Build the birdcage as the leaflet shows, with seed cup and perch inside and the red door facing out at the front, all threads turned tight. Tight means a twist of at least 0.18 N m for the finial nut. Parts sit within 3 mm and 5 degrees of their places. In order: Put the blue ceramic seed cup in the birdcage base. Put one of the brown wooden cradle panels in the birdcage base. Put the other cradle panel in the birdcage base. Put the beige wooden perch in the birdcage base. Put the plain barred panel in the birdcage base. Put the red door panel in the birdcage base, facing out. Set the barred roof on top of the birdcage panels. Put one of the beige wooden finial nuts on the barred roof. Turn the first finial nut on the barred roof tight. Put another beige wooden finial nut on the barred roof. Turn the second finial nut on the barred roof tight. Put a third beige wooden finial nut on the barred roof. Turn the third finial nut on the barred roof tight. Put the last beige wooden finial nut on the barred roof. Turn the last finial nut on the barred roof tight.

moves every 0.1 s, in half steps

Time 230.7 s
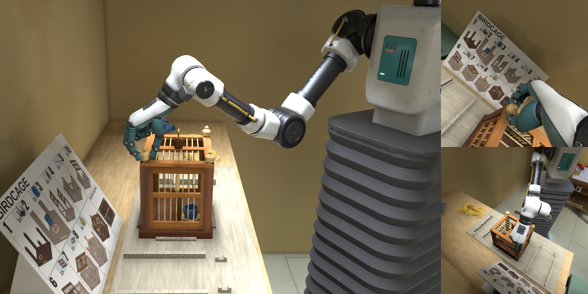C521 R460596487500600499400500490016t514531624i525563625m506562624r490541557l478541552e549585520

R501496499503618500500t504521492i497488496m500492497r499501499
R501496499503620500500t504519494i497489497m500493498r499501499
R501496499503620500500t504517494i498490497m500494498r499502499
R503494500503606500500t504517495i498491497m499495498
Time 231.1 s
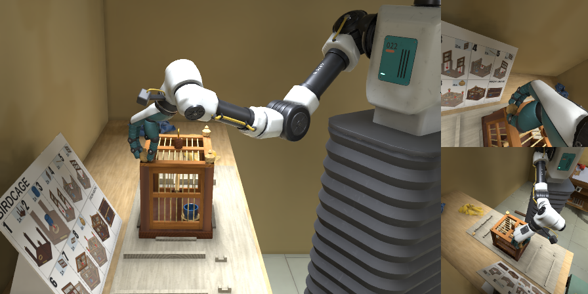C521 R460596487500600499425501566017t514531624i524563626m506562625r490542556l478542551e546574507

R503494500501590499500t504515495r500501500
R503496500501580499500t504514496i498492498m500496499
R503494500501560499500
R504494501501532499500t504517495i499491497m500495498
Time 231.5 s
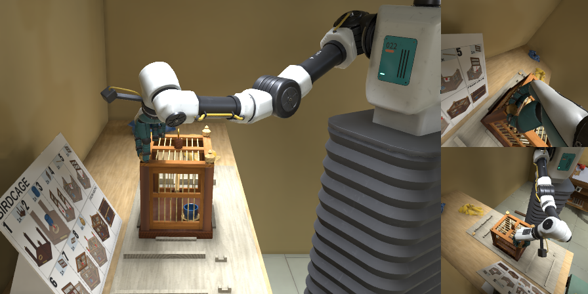C521 R460596487499600499472500596018t515531624i524563626m506563625r490543556l478542551e538557501

Rt504516495
Rm500495498
Rt504511497i498494498m500498499
R503494503500498500500t503509498i499495499
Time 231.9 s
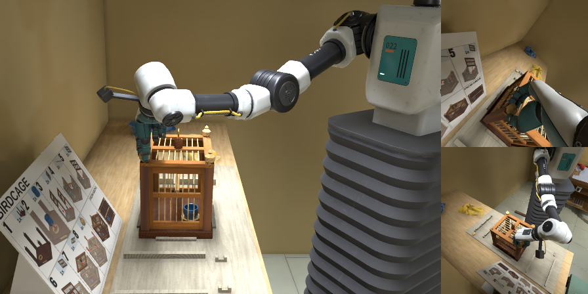C521 R460596487500600500476500597017t515530624i524563625m506562624r490543556l478542551e537556501

R503494503500490500500t501503500i500498500m500499500
R503496500500478500500t499499500i500501500m500501500
R503496500500452500500t499498500i500503500m500503500
R503496500500428500500t499496499i500505499m500506500
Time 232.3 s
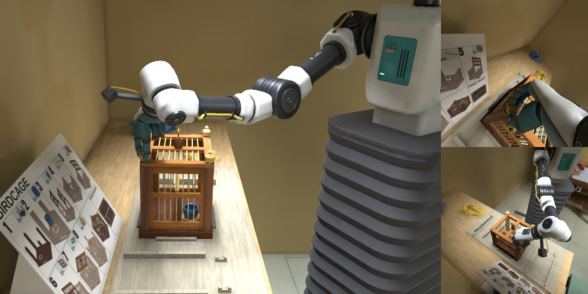C521 R459596487500600499460501592022t515528625i524565626m506564625r490543556l478542551e539562502

R506498500501410501500i500504500m500504500
R504498499501398501500m500502500
R504498499500388500500t500499500m500501500r500498503l500499503
R503496500500382500500r500499503
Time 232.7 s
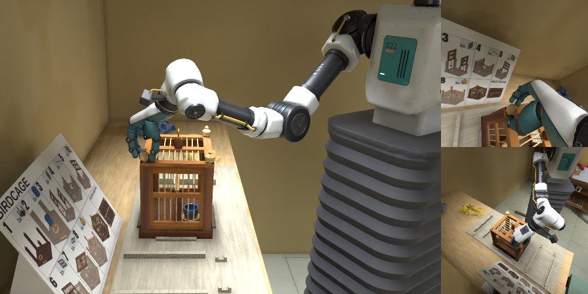C521 R460596487501600499411501545029t514525624i524569626m506568625r490543557l478542551e548578510

R501496501501382501500r500498506l501498506
R503498500501380501500m500501501r500500504l500499503
R503496500500380500500r500500502l500500503
R503496500500382500500r500500502l500500502
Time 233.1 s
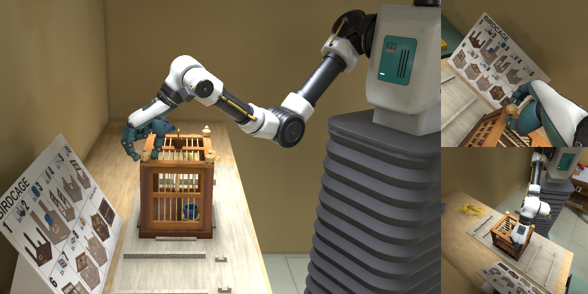C521 R460597487500600501407500464030t514524624i524569626m506569625r490541562l478540556e546585524

R503496500499382499500
R504498499499380499500r500500502
R503496500499382499500r500500502l501500501
R503496500499384499500
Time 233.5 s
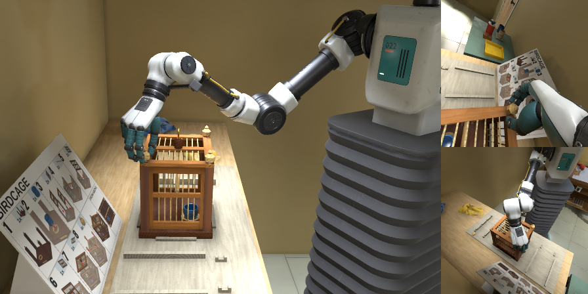C521 R460597487499600501463501407030t514524624i524569626m506569626r490541564l478540558e535578536

R503494500497394497500
R504494499497414497500r500499501l500499501
R504494499499434499500
R504494499500444500500
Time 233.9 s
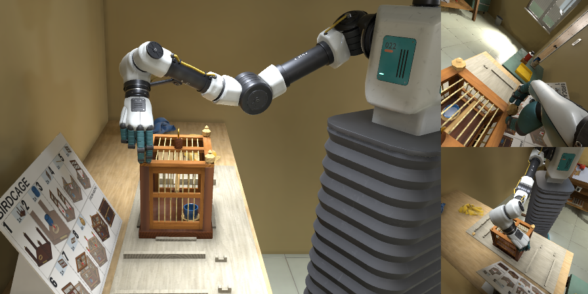C521 R459597487500600500525500403030t514524624i524569626m506569626r490540566l478539560e525563531

R503494500500448500500
R504494501500464500500
hold
hold
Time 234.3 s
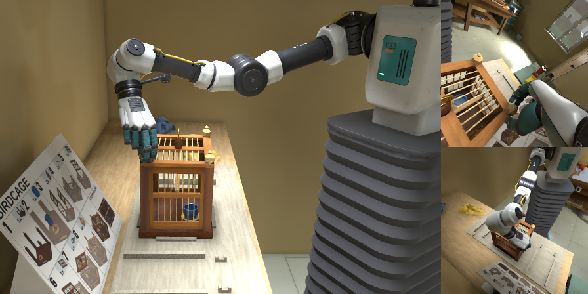C521 R459597487500600500549500413030t514524624i524569626m506569626r490540566l478539560e521551526

R506496500
hold
hold
Rt501504501i500494500m501494500
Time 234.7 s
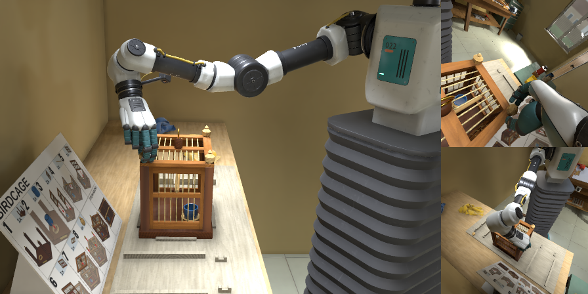C521 R460597487500600500548500412029t514524624i524569626m506569626r490540566l478539560e521552526

R504496499500502500500
R504496499500506500500t500505500i500494500m500494500
R504496499500510500500t500504499i499497499m500498499
R504496501501524501500t501514496i499494498m499494497r500500498l501501498
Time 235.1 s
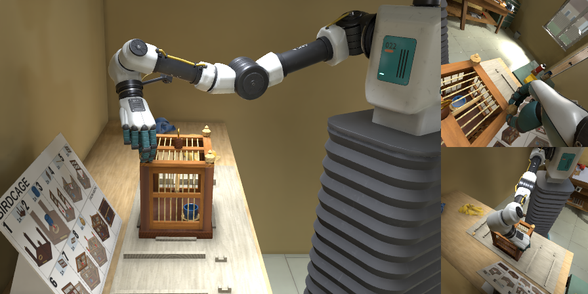C521 R459597487500600500544500410020t515528625i524563626m506563625r490540566l478539560e522553527

R503496500501542501500t502522492i498490496m499490495r500500497
R506496500500564500500t503523492i498488496m499490496r500500497l501500497
R504496499499580501500t503523492i498487496m500490496r500500497l501500497
R504496499499594501500m500490496r500500497
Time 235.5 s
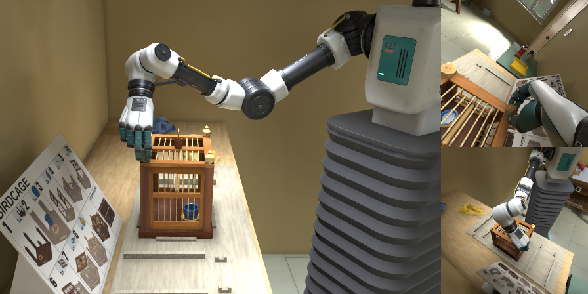C521 R459597487500600500498500400016t514531624i525562625m506562624r490540562l479539556e528569534

R504496499500604500500r500500497l500500498
R504496499500612500500t503520493i497489496m500491496r500500497l500500498
R503496497500614500500t503518494i497490497m500492497l500500498
R503496497500614500500t503516495i498491497m500493497r500501497l500501498
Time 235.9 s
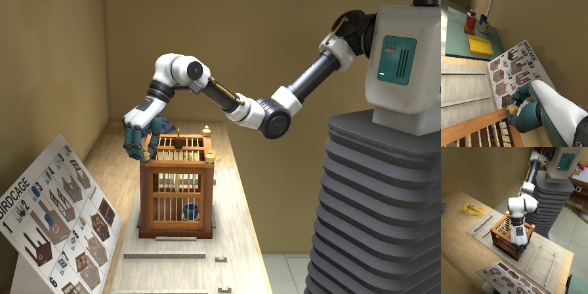C521 R460597487500600500429500430016t514531624i524562625m506562625r490540559l479540553e540582533

R503496500500614500500t503515496m500494498l500501498
R503496500501616501500t503514496i498492497
R504496499503616500500t503513496r500501499l500501499
R504496499503614500500t502512496m500495498l500501499
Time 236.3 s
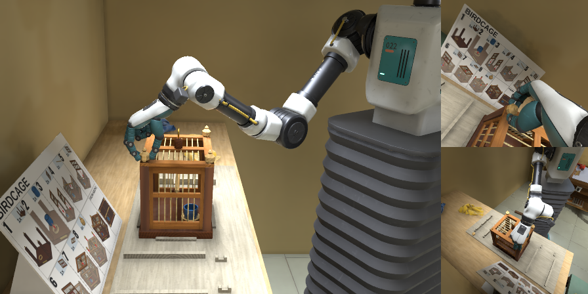C521 R460597487500600499400500502017t515531624i524563625m506562625r490541557l478541552e549584519

R503496500503614500500t502512497i498492498r499502499
R503496500503614500500t502514496i498491497m500494498
R503496500501614499500t502517495i498489497m500493498
R504496499501606499500
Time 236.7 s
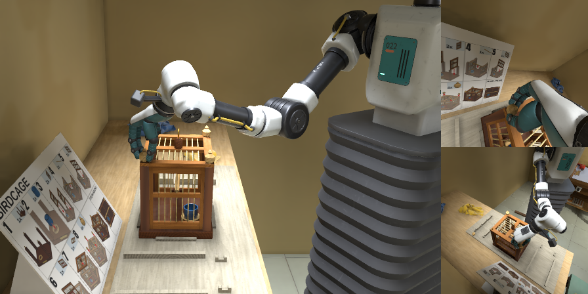C521 R460597487500600500431500572017t515530624i524562625m505562625r490543556l478542551e546574507

R503496500501590501500i498490497
R503496500500578500500t502515496i498491497m501494498
R503494500500562500500t502513496i499492497m501495498
R504494501500536500500t502512497i499493498m500496498
